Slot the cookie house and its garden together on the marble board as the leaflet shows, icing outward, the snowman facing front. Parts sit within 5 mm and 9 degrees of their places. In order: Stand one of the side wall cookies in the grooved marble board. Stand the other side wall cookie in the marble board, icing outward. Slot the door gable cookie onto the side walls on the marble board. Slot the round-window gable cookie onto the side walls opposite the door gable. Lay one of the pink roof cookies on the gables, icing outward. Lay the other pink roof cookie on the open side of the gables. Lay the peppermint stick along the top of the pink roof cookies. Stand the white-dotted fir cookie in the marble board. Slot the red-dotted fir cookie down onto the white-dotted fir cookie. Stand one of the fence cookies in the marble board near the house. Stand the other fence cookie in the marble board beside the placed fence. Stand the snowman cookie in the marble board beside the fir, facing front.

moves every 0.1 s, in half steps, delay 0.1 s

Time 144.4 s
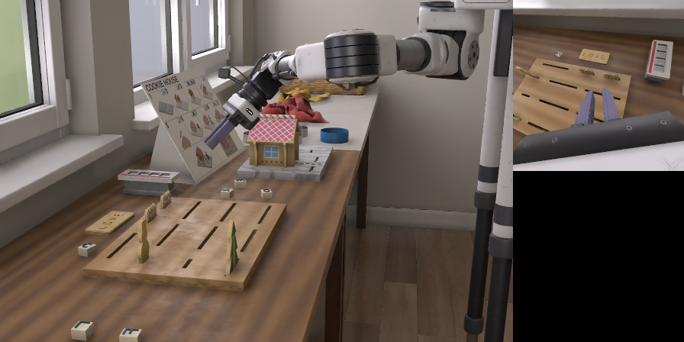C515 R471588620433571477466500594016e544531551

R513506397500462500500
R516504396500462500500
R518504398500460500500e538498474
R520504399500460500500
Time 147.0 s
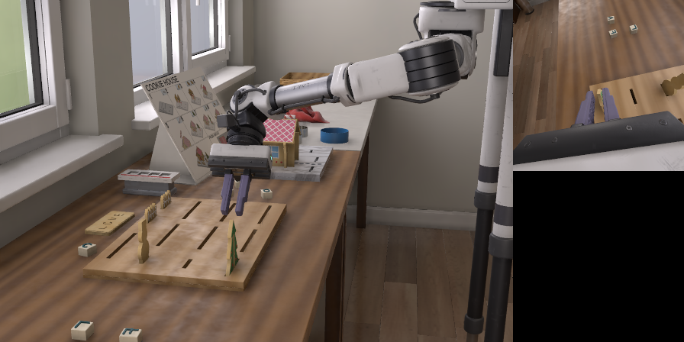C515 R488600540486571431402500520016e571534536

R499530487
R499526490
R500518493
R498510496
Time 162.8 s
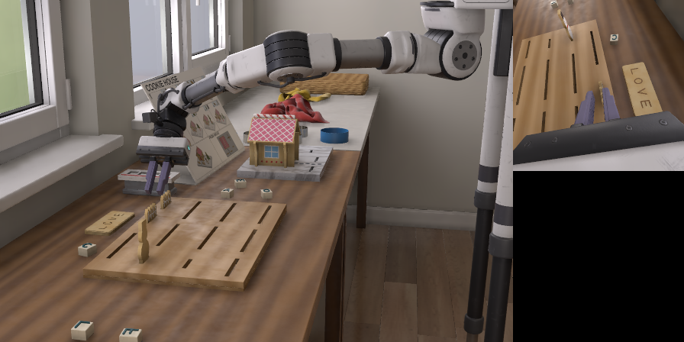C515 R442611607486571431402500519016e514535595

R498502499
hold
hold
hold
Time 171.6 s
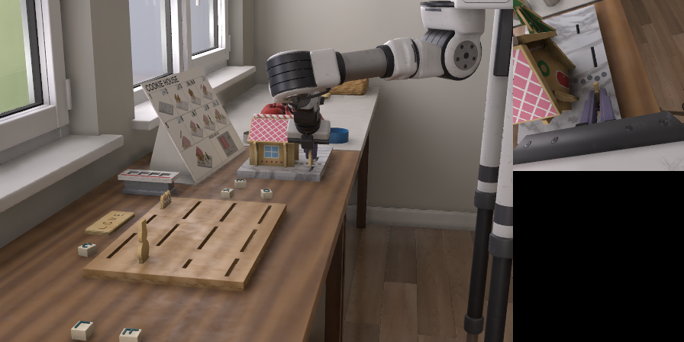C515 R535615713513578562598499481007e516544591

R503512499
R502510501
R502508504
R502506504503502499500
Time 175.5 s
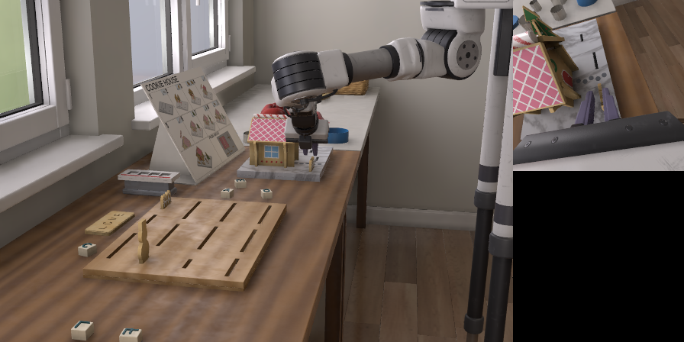C515 R533608708515570570598499480016e520540581

R451458447497500501500
R437474439
R427488432496500500500
R422498429496500500500
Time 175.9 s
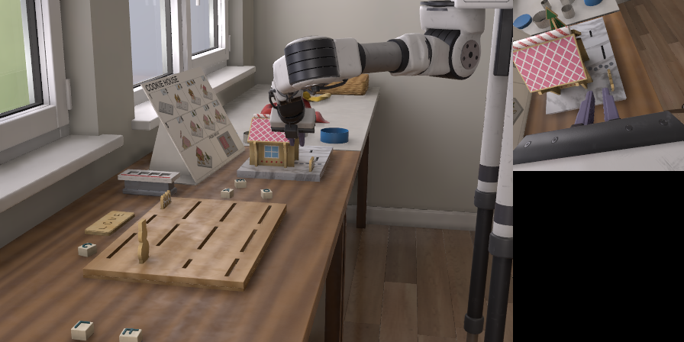C515 R520602695514572568598499480016e527536570

R420504428496500502500
R419504427496500502500
R419504427494500501500
R420504428
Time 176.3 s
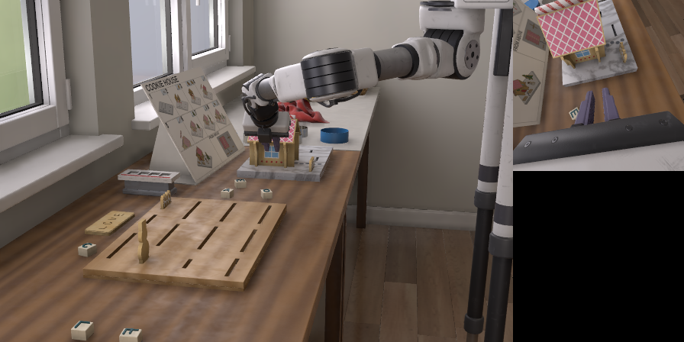C515 R503602680513574566598500480016e533540561

R420506428496500502500
R419506427494500501500
R419504427494500501500
R420504428
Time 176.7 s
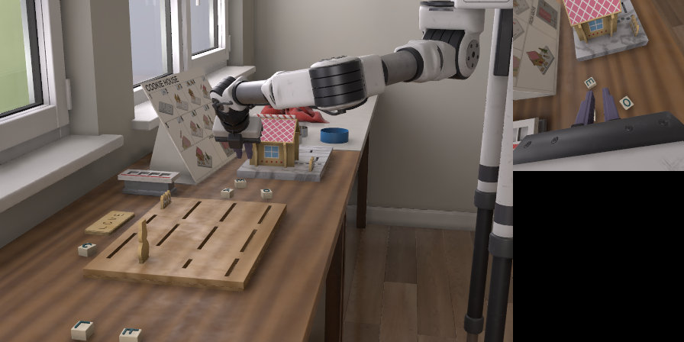C515 R486603664513576564598500480016e536543559

R420504428496500502500
R420504428494500501500
R420504428494498501500
R419504427494498501500
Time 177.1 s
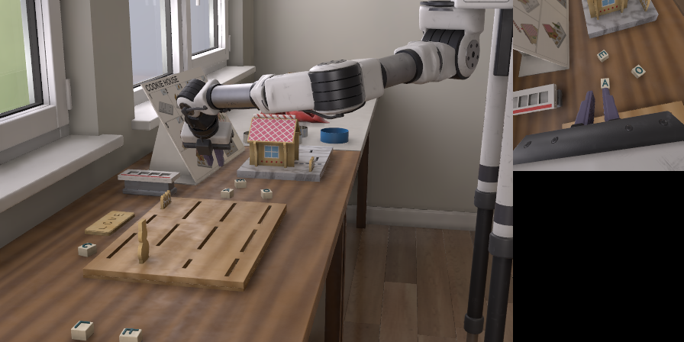C515 R469604648512578562598500481016e534545561

R420506428
R423506432496500502500
R426510434496500502500
R438518449496500502500
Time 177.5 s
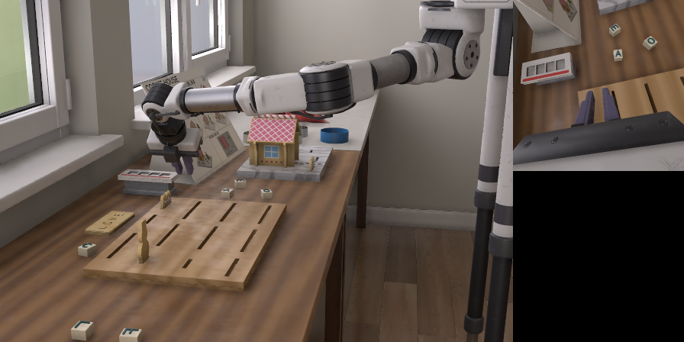C515 R452606633512579560598500481016e529546567

R453526465
R473530483497498501500
R487528494
R494520501
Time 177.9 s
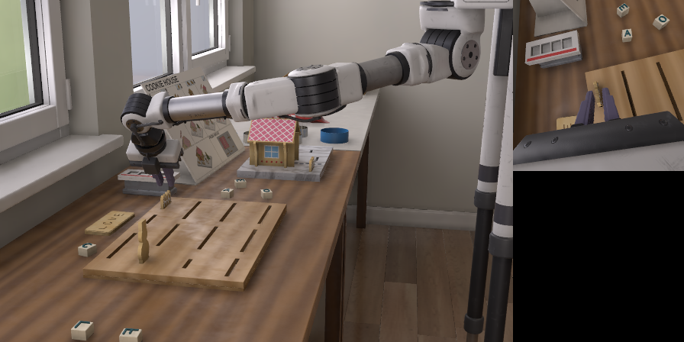C515 R445611628511580559598500481016e525549573

R498510503
hold
hold
hold
hold
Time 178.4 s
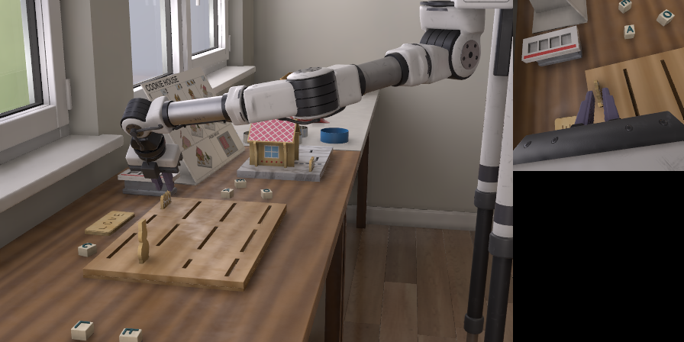C515 R445613628511580559598501481016e525550574

hold
R499504502498502499500
R498510506
R498520511498500499500
R499530513
R501534513
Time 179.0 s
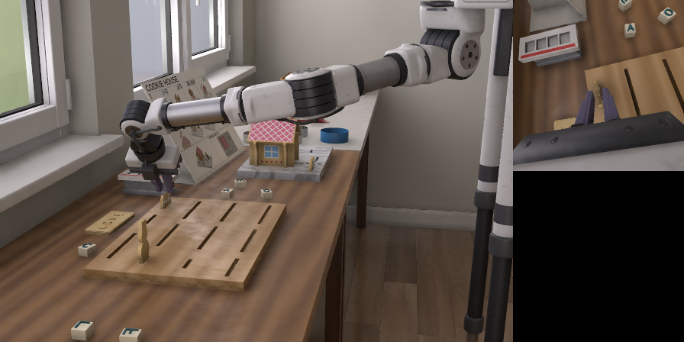C515 R445616630512581558598500481016e524551576

R501532510
R501522506
R500512504
hold
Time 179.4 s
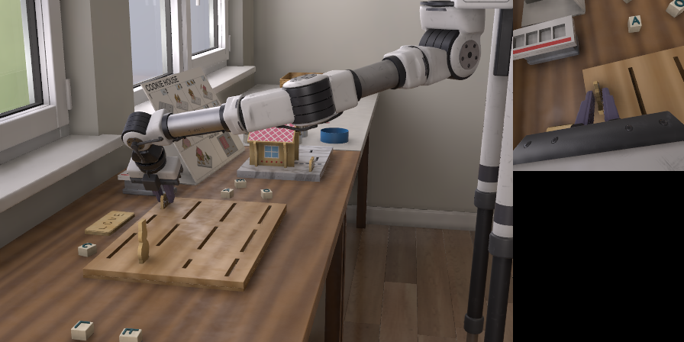C515 R445621632512581558598499481016e524554578

hold
hold
R500500500500500500492
hold
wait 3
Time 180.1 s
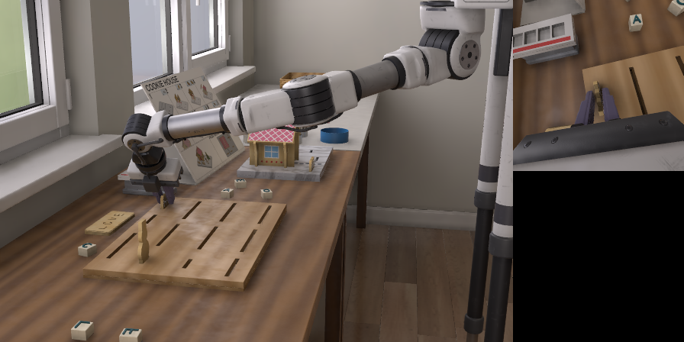C515 R445622632512581558598500481013e524554578

hold
hold
hold
R502496501
R500492500
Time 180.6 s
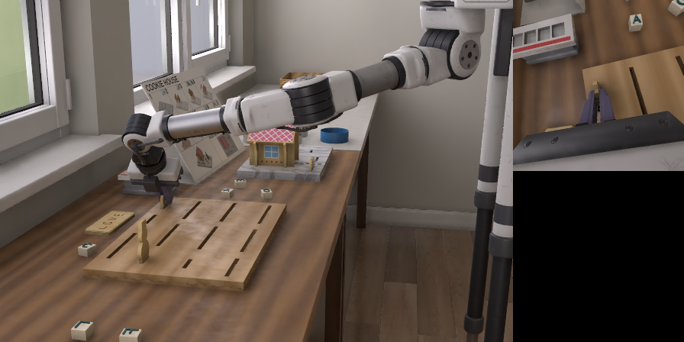C515 R445622632512581558598500481007e524554578

R500484500
R500476500
R500460500
R500444500
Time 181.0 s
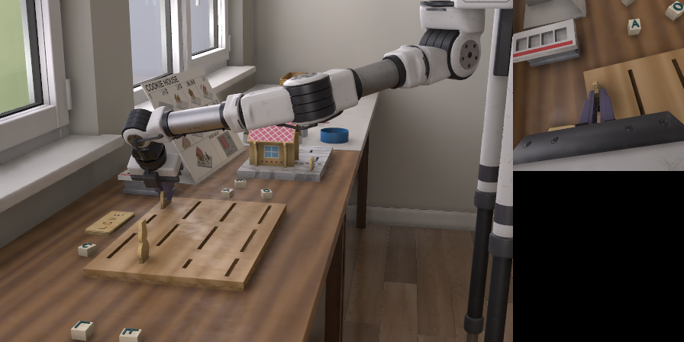C515 R445618632512581558598499481007e524551576

R500428500
R501418498
R500406500
R500400500
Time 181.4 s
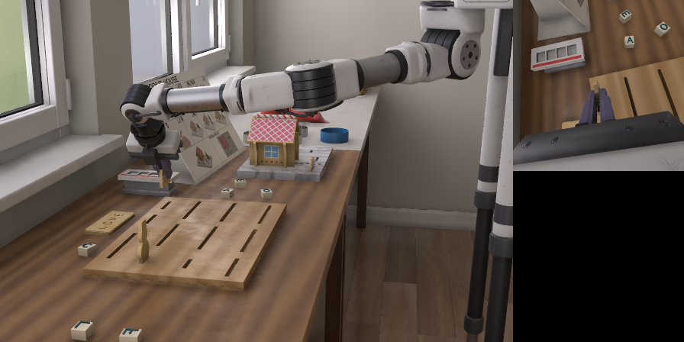C515 R445602632511581558598500481007e525543573

R500410500
R500424500
R499446502e502466501
R499466502
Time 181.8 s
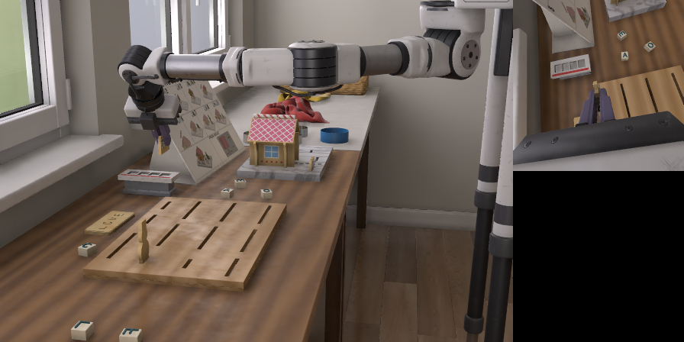C515 R445583632511581558598500481007e525534572

R500486500
R500496500
hold
hold
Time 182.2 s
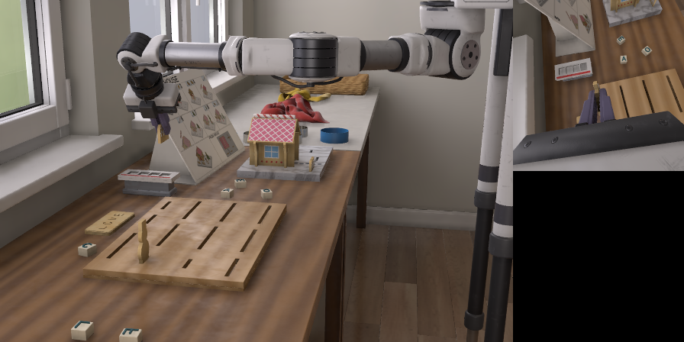C515 R445580632512581558598499481007e525532573

B500499500
B499497500
B498493500
B496489500
B495485500
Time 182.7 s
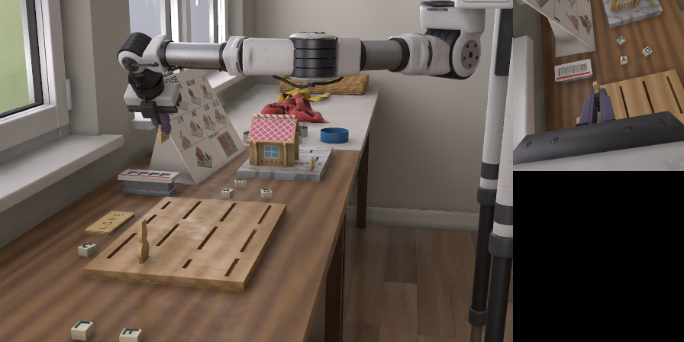C515 R446580634512581558598499481007e526532575

B493481500
B493478500
B492475500
B491472500
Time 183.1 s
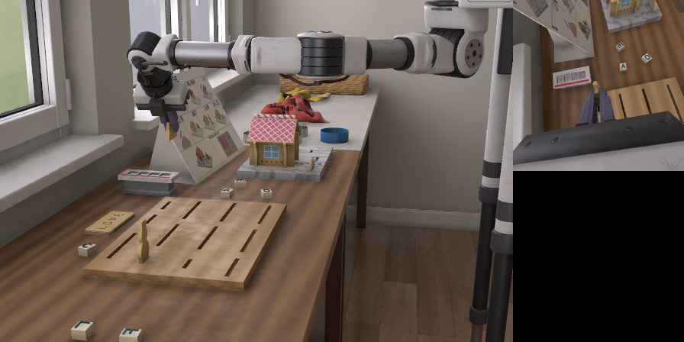C515 R450580641512581558598500481007e531533583

B489469500
B488466500
B488463500
B487461500
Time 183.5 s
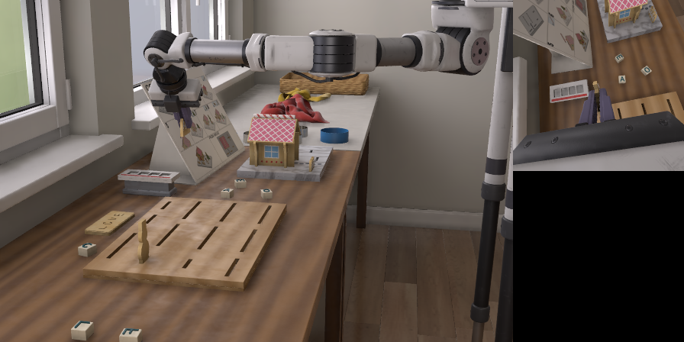C515 R458580654512581558598500481007e538533597

B486460500
B486458501
B486457501
B485456500
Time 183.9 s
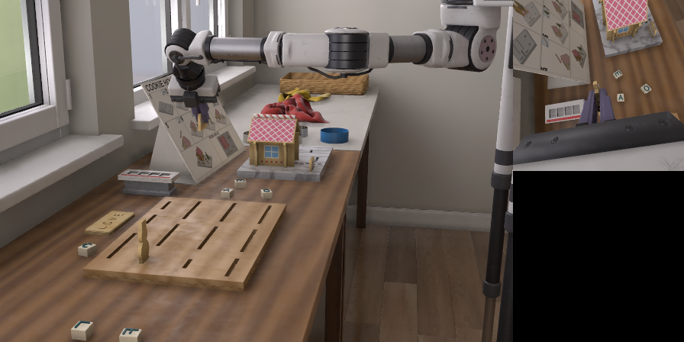C515 R467580670512581558598500481007e547532613

B485455500
B485454500
B485454500
B485455500
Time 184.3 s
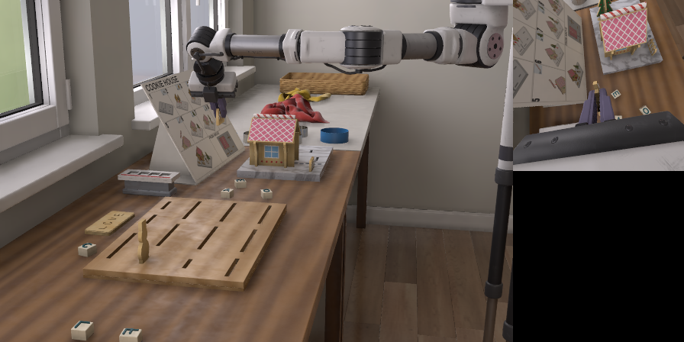C515 R477580688512581558598500481007e558533631

B485456500
B485457500
B486458500
B487459500
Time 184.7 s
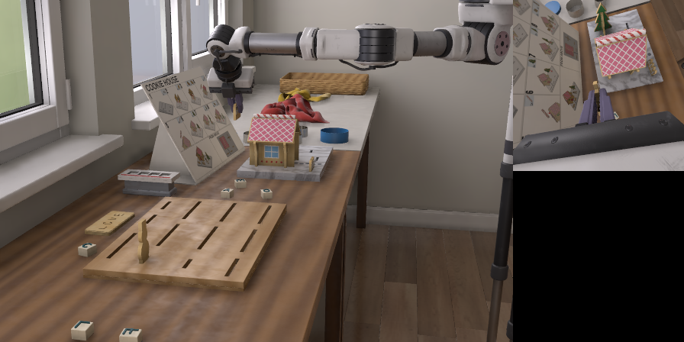C515 R487580705512581558598500481007e567533648

B487461500
B487463500
B488466500
B490469501
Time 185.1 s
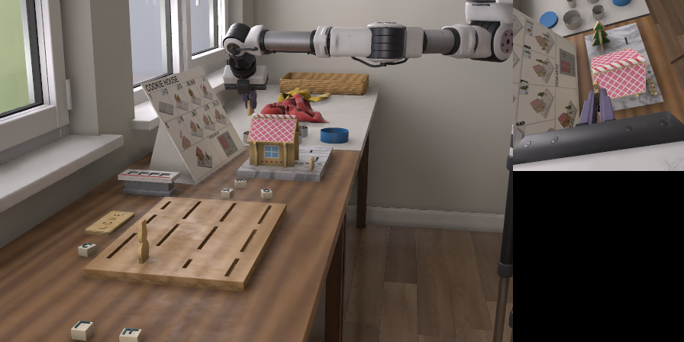C515 R495580720512581558598500481007e576533663

B491472501
B492474500
B492477500
B493481500
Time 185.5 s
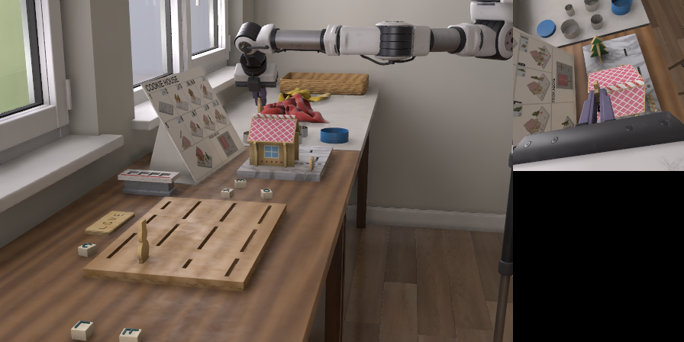C515 R501580731511581558598500481007e581532673

B495485500
B496489500
B498493500
B499496500
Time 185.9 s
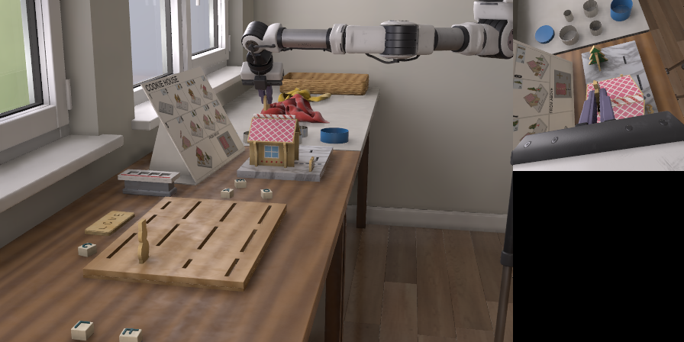C515 R504580736511581558598499481007e584533677

hold
hold
hold
R500500500497496501500
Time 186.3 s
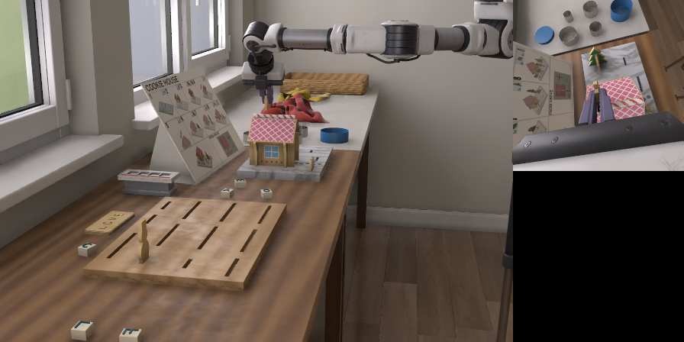C515 R504580737511581558598500481007e584532678

R502500501497492501500
R504500500494484501500
R507498500490478501500
R508498498486470500500
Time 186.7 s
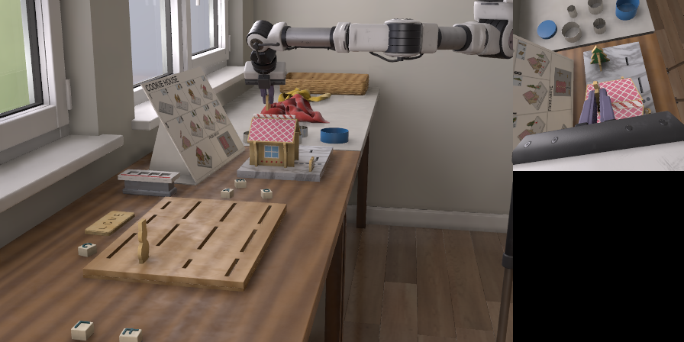C515 R505580737505584555600499492007e587530674

R510498499483466501500
R510498499484466499500
R513498499487466499500
R513498499487464499500
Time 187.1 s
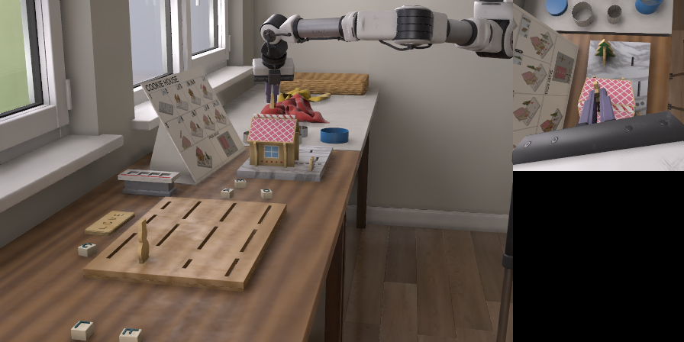C515 R508580737493589544599499517007e591522669

R513498499485464498500
R512496500486464496500
R513498499487464494500
R514498497487464494500
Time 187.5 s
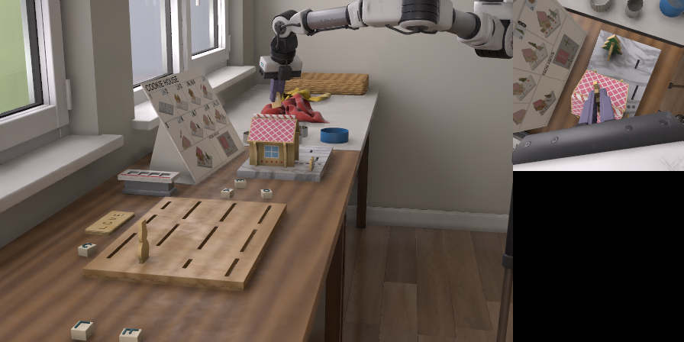C515 R510580737485594532590500543007e594512670

R514496500487464494500
R514496500490464494500e501472513
R514498500491462492500e499500502
R514500500493462493500e497506501
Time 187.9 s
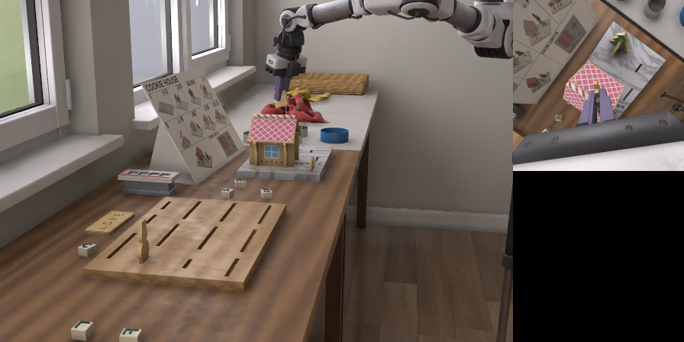C515 R513579736483597520575500566007e594506672

R516498501493462493500e498492506
R517498499493462493500e498498503
R516498501494462494500e496502502
R516502501496462495500e499500502
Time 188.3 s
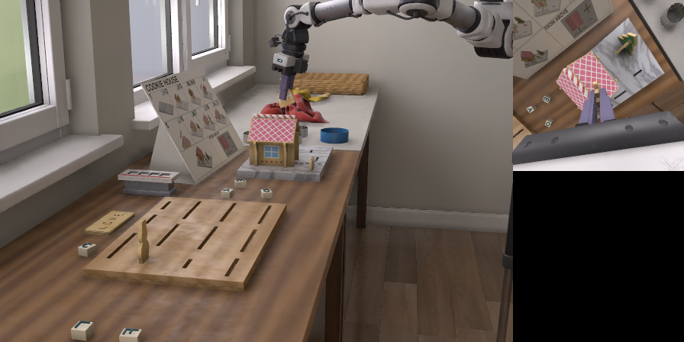C515 R517579736484598511554500584007e594506672

R516500501496462495500e497508501
R518498502499462494500e497506501
R518500502499462494500e498498503
R516500501499462497500e498506499
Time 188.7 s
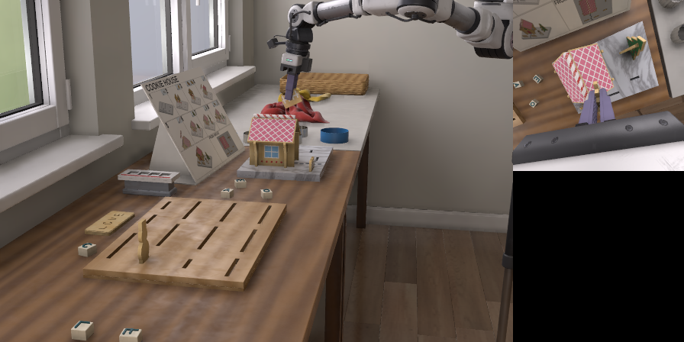C515 R521579737485599504528500596007e593507673

R516502501498462499500e500508496
R515502502500462500500e501500498
R515500502500460500500
R516502501499460502500e503494499
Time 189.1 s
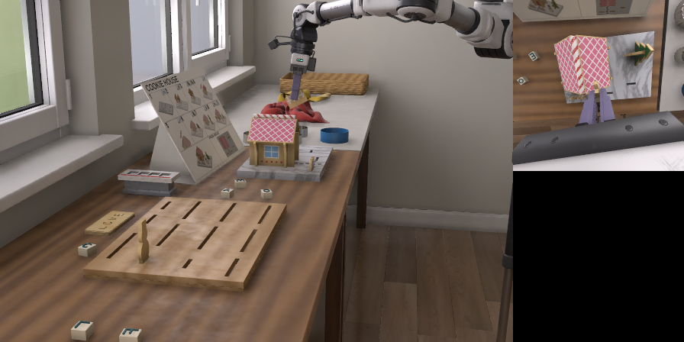C515 R524579737485599500500500600007e594507673

R516502501500462504500e499514494
R515504502500462504500e499514494
R515504502500462504500e501494503
R515504502498462506500e500484507
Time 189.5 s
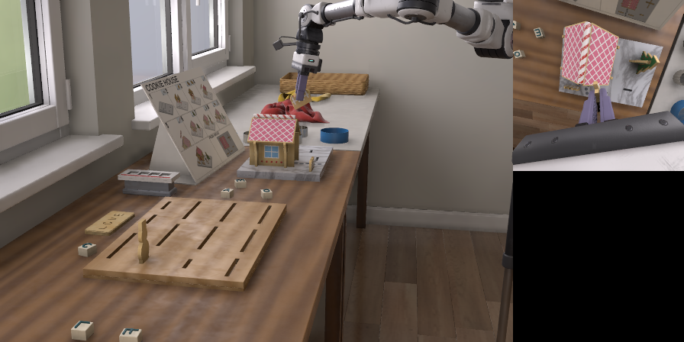C515 R527580738483598495472500596007e594507672

R516504501496462507500e496504502
R516506501496462507500e493518500
R514508500496462507500e495506504
R514506500495464508500e495492511
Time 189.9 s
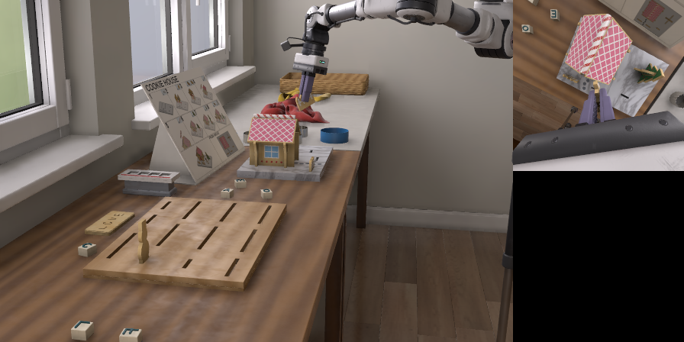C515 R531581738481597487446500584007e593508673

R516506501495464508500
R516508501493462507500
R514514500490462508500
R514522500490464508500
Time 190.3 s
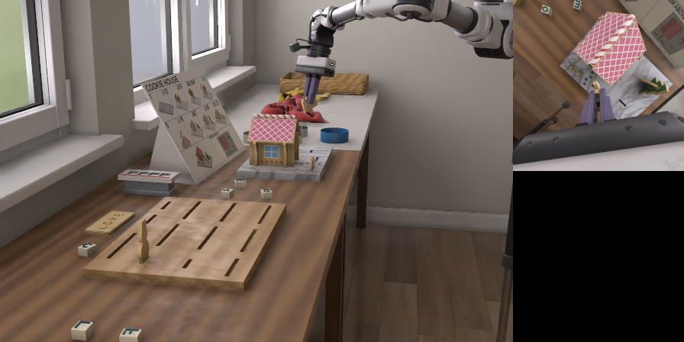C515 R534583738480595476425501566007e591506677

R517532499490464508500
R517544499490464508500
R517554499488464507500
R517562499488464504500
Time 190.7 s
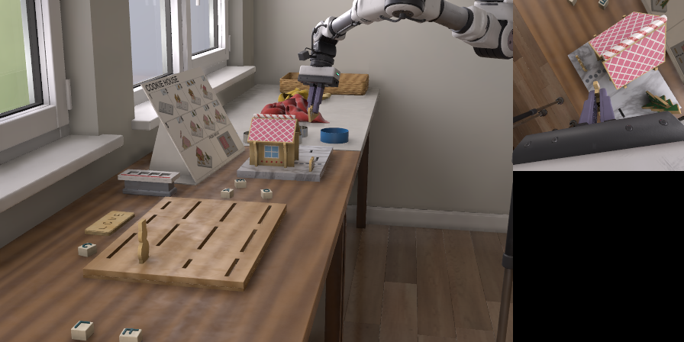C515 R538592737483592464410500544007e586508683

R517564499488466504500
R514566500490470505500
R512564500493476503500
R507556500494486501500
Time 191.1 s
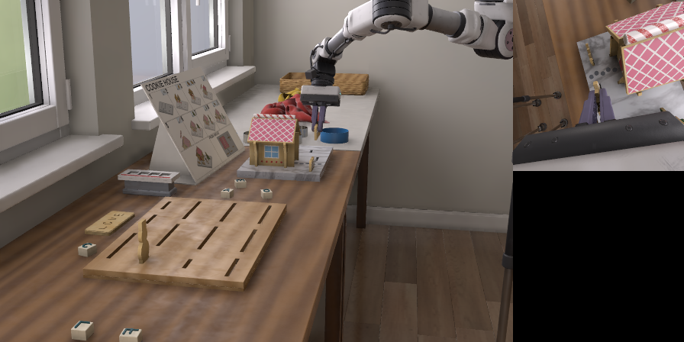C515 R541606737490588454403500522007e580516690

R504542498497494501500
R503526499
R500512500500498500500
hold
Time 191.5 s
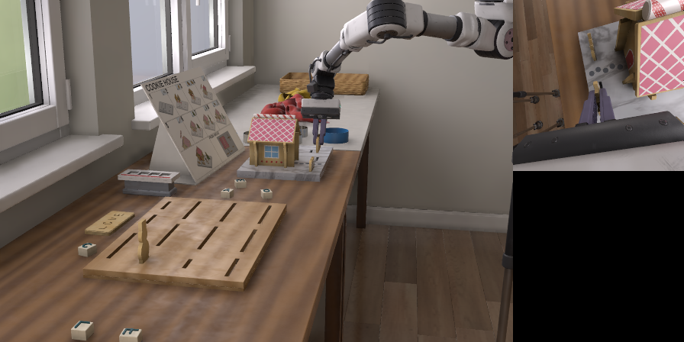C515 R541612737491588452402501520007e579520691

hold
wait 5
R500502500
R499506497
R496510495
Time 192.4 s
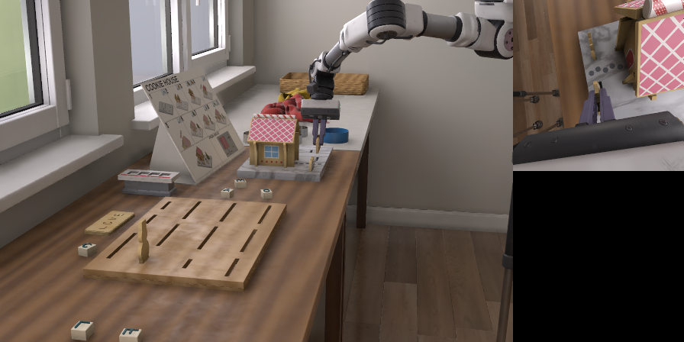C515 R541613737491587452402501519007e578521692

R494514494
R494514494
R496514495
R498512496
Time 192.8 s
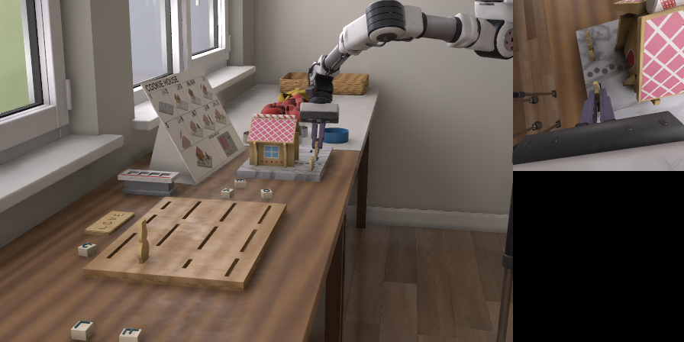C515 R540616736491587452402501519007e578522691

R499510497
R500510500
R500508500
R499506497
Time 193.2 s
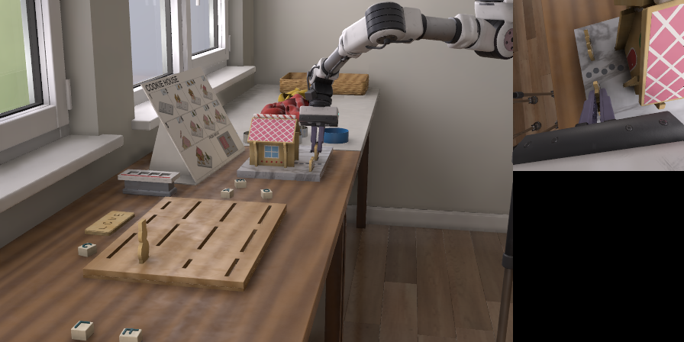C515 R540618736491587452402501519007e578524692

R499504494497500501500
R500504496492500502500
R500504500486500503500
R500502500486500503500
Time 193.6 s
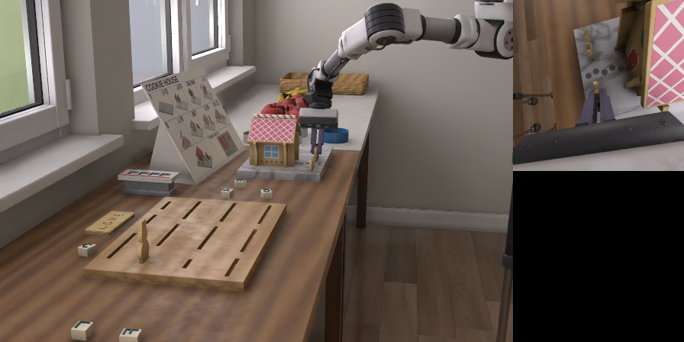C515 R540619735491585449402501519007e577524694

R499502502489500502500
hold
R500500500497500501500
hold
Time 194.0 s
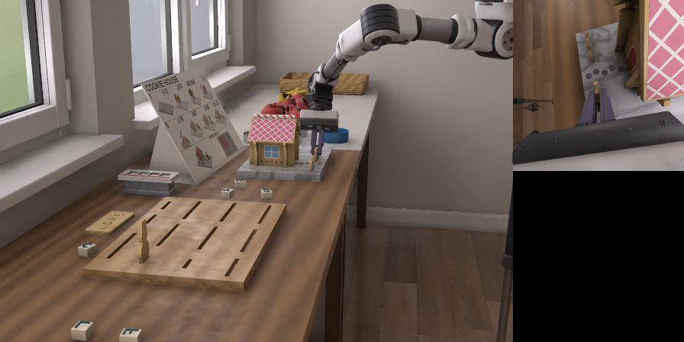C515 R540619735490582443402501519007e576525697

hold
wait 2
R500504500
R500506500
R500510500
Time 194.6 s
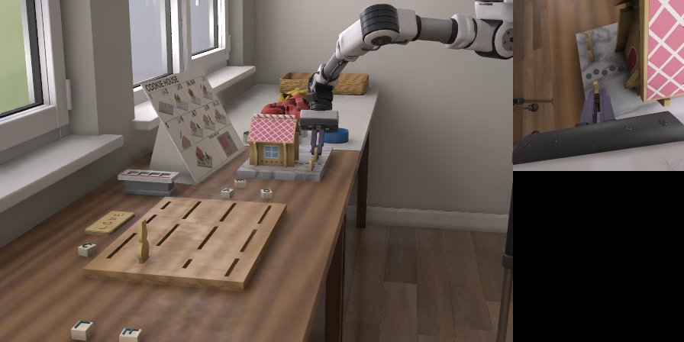C515 R540620735489581443402501519007e575525697

R500510500
R499508502
R501504503
R500500500
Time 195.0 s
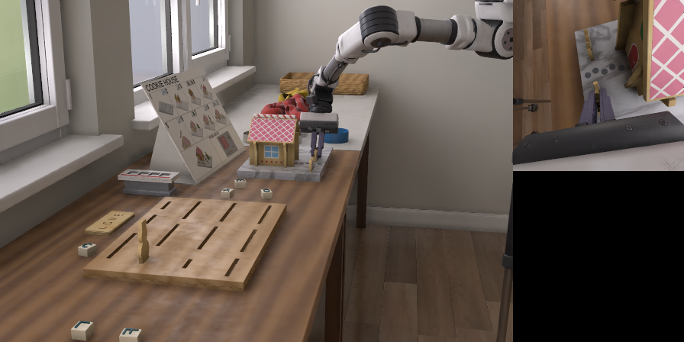C515 R540621735490581443402501519007e575526698

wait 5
R500500500500500500503
hold
hold
hold
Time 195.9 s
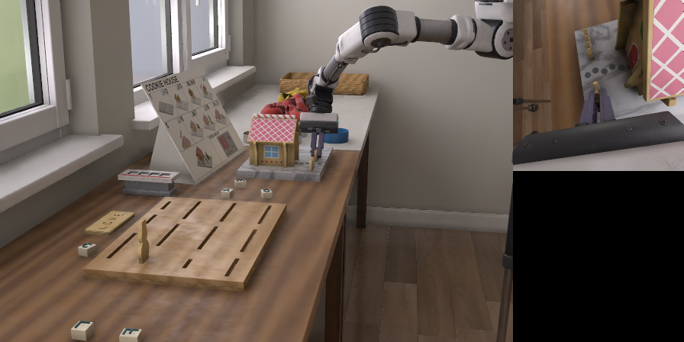C515 R540621735489581443402501519010e575526698

hold
hold
R500500500500500500506
hold
